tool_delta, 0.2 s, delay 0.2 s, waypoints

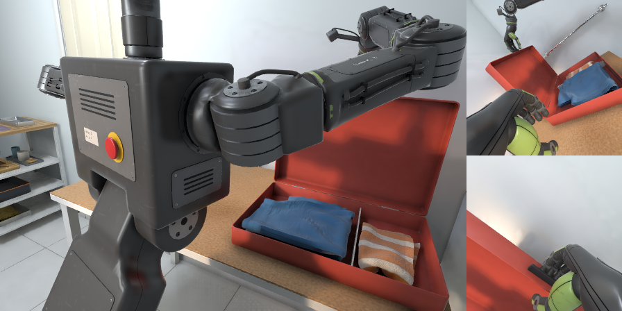R 399 70 875, 9 98 15, 45 -18 88, 35, tips 15 22 124, 21 72 126, 4 72 126, -12 73 122, -28 74 110. L -94 300 905, 47 88 -6, -87 47 13, 42, tips 15 -18 124, 21 -75 125, 4 -75 125, -13 -76 122, -28 -77 110. Base. Camera 501, 1 33 95, 100 -4 0

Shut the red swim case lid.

R500501496508500500488t501510498i500494499m500496499r500494500l500494500 L500500500500500500501t500500500i500500500m500500500r500500500l500500500 B500500500
